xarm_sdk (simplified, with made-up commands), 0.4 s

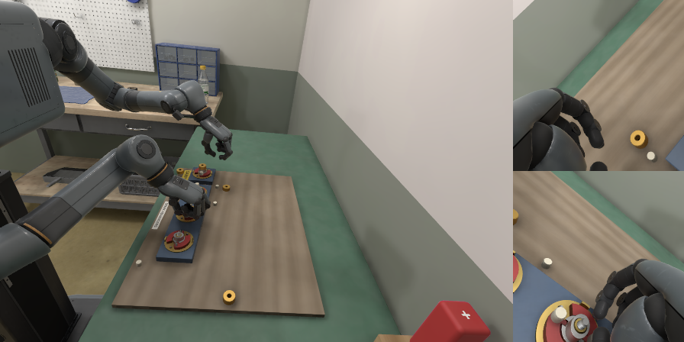R 443 22 43, 1 2 -100, 100 -3 1, 1, tips 18 35 103, 25 61 109, 6 44 75, -13 40 66. L 496 246 110, 0 0 -100, -96 29 0, 5, tips 17 -31 107, 25 -62 109, 6 -43 74, -13 -40 67. Base. Camera 558 -513 512, 8 86 -51, 99 -4 10
right.set_servo_cartesian([443.4, 22.0, 42.6, 179.5, -0.9, 88.2])
right.set_gripper_position(6)
right.move_thumb(18.1, 35.5, 103.4)
right.move_index(25.3, 61.4, 109.3)
right.move_middle(5.6, 43.8, 74.7)
right.move_ring(-13.1, 40.4, 66.4)
left.set_servo_cartesian([496.5, 245.8, 109.7, -179.7, 0.1, -106.8])
left.set_gripper_position(42)
left.move_thumb(17.3, -31.1, 107.4)
left.move_index(25.3, -61.6, 108.9)
left.move_middle(5.6, -43.3, 74.5)
left.move_ring(-13.1, -40.5, 66.5)
base.move(0.0, 0.0, 0.0)

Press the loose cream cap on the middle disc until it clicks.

right.set_servo_cartesian([443.9, 18.7, 20.3, 180.0, 0.0, 88.1])
right.set_gripper_position(150)
right.move_thumb(16.2, 19.8, 115.1)
right.move_index(24.8, 61.1, 109.2)
right.move_middle(5.6, 43.8, 74.8)
right.move_ring(-13.2, 40.4, 66.5)
left.set_servo_cartesian([499.7, 246.1, 108.1, -179.9, 0.0, -106.8])
left.set_gripper_position(44)
left.move_thumb(17.3, -30.6, 107.9)
left.move_index(25.0, -61.5, 108.8)
left.move_middle(5.6, -43.3, 74.6)
left.move_ring(-13.2, -40.4, 66.6)
